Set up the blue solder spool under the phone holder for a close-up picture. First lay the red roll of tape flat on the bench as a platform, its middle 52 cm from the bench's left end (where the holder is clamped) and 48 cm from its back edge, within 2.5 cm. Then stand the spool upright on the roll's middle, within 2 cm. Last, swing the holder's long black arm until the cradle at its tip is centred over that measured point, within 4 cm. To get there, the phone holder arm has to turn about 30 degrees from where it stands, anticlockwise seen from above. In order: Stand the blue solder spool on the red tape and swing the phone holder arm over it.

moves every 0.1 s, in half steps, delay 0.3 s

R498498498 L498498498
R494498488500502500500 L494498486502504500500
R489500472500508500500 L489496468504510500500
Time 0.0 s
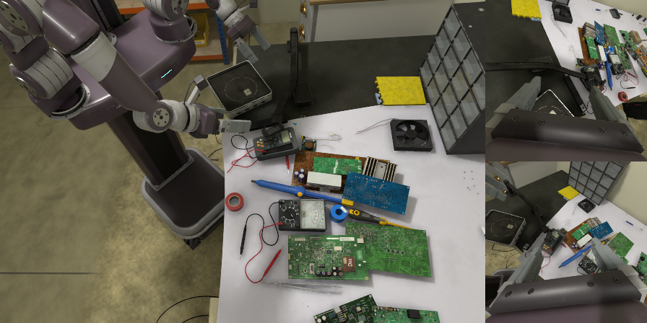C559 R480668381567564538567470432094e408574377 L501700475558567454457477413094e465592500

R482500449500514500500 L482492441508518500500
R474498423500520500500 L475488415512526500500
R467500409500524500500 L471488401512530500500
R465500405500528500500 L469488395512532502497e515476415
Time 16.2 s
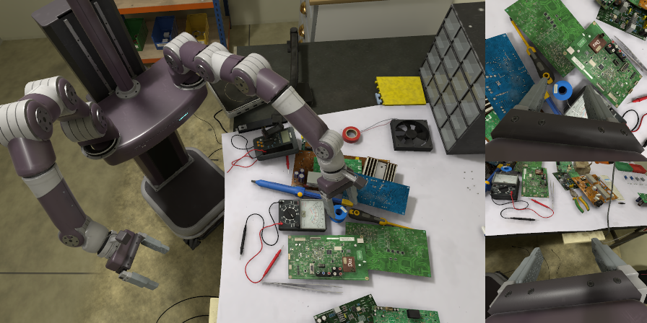C559 R425718300572564473491470405094e376624354 L555736344524587458413500450070e493659412

L498542504500504500500
L498540504500504500500
L498534504
L498526504
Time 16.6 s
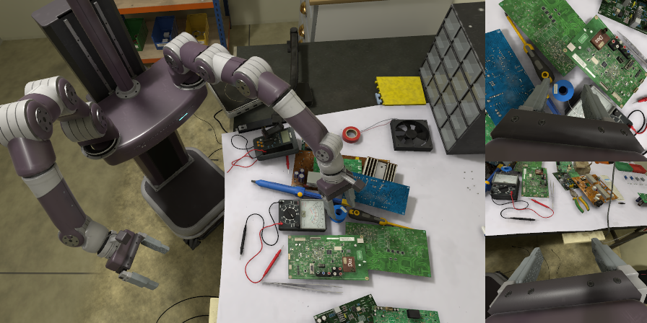C559 R426718300572564473491470405094e376624354 L555742344523588458412500452061e494664411

L500516502
L498510502
L498506502
L498500502
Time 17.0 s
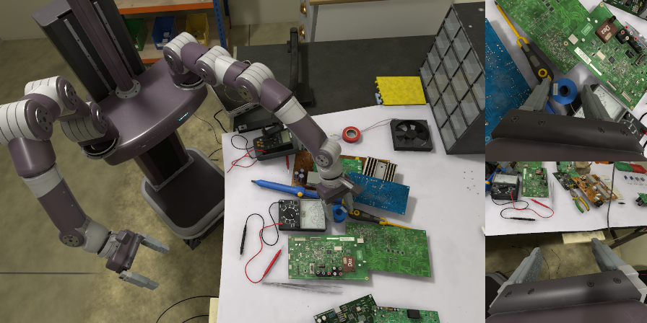C559 R425718300572564473491470405094e376624354 L555748345523588457412500453061e495668411

hold
L498498502500500500460
L498498502500500500460
L500498502500500500460
L500498502500500500490
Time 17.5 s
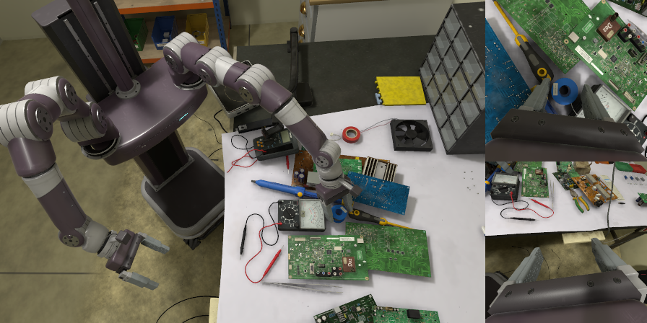C559 R425718300572564473491470405094e376624354 L555749345523588457412500453061e495668411

L500494502500500498490
L500480502500500498490
L498460500
L498438502
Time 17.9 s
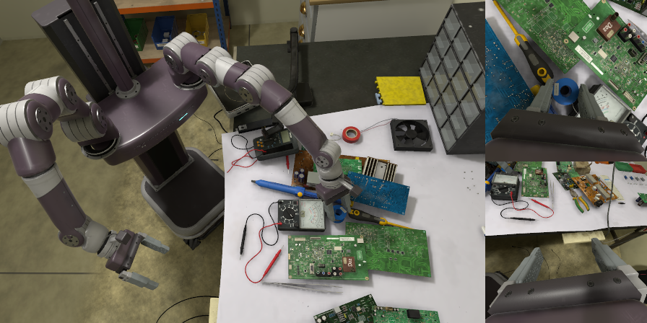C559 R425718300572564473491470405094e376624354 L555749345523588458412500453048e495668411

L498420502
L498430504
L498450502
L500474502
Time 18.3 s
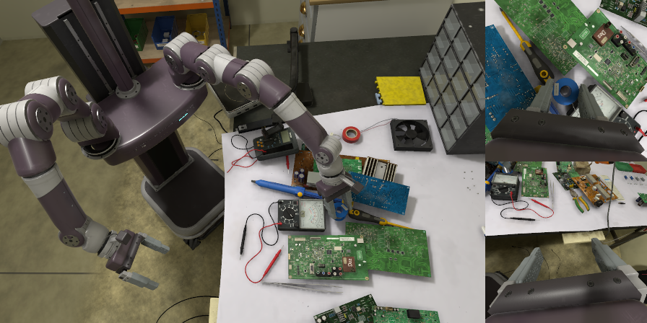C559 R426718300572564473491470405094e376624354 L555739344523587457412501453048e493660412

hold
hold
L498498502
hold
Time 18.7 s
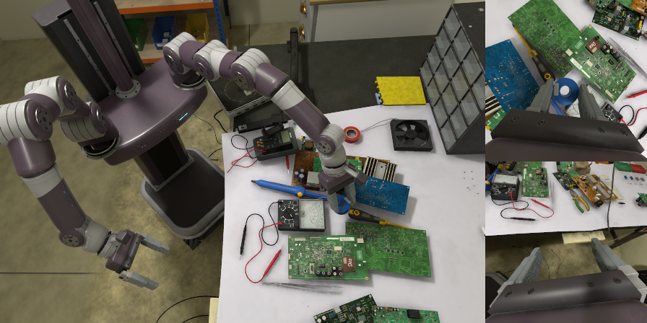C559 R425718300572564473491470405094e376624354 L555730345523588458412501453048e492656413

hold
L505496518500498500500
L511496540500494500500
L518494565498490500500
L523492583500488500500
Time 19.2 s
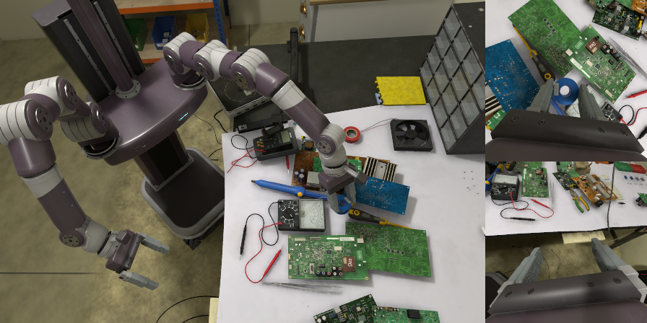C559 R425718300572564473491470405094e376624354 L555731345523588458412501453048e492656413

L527492595500488502500
L529494599500488502500
L529496601502486500500
L529498601502486500500
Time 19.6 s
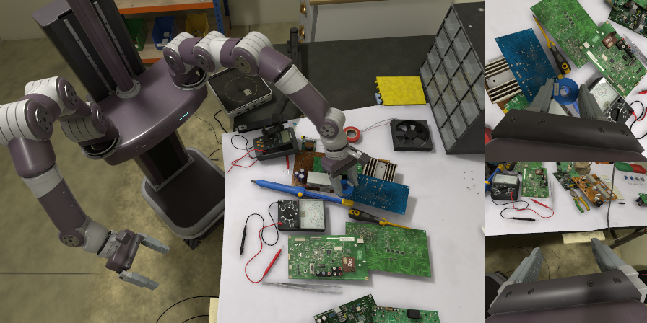C559 R425718300572564473491470405094e376624354 L560729363527587459416500445048e495646422

L527498601502486500500
L529498599502486500500
L529498599500486500500
L529498601500486500500
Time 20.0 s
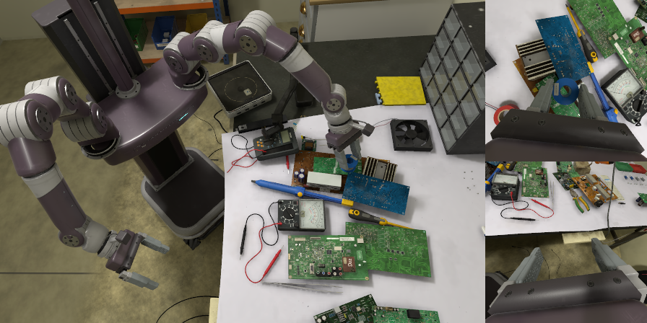C559 R426718301572564473491470405094e376624354 L567729385531587462422500437048e497640433

L529500599500484500500
L527506597502484500500
L525524585502488500500
L518542567500492500500
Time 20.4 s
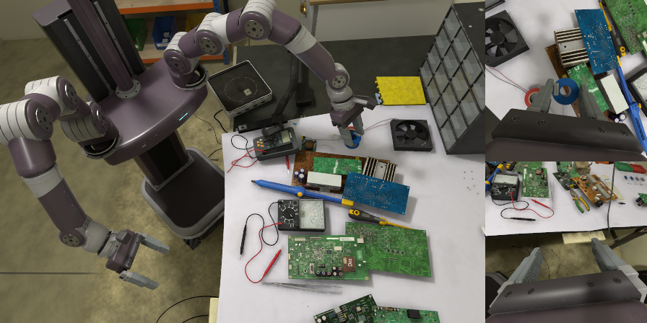C559 R426718301572564473491470405094e376624354 L574729407535587466430500429048e500638444

L509548538
L502544512
L498534502
L496522500
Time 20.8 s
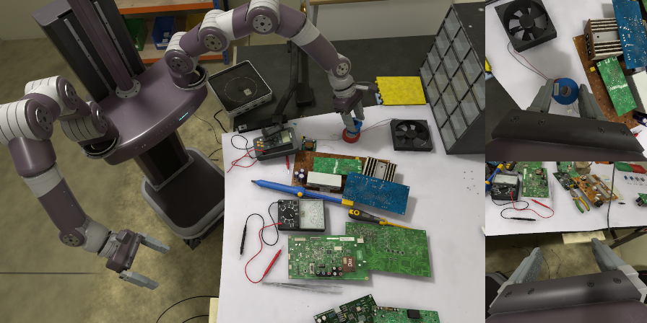C559 R426718301572564473491470405094e376624354 L579738421536587468435499424048e504643450

L498512500
L498504500500500500524
hold
hold
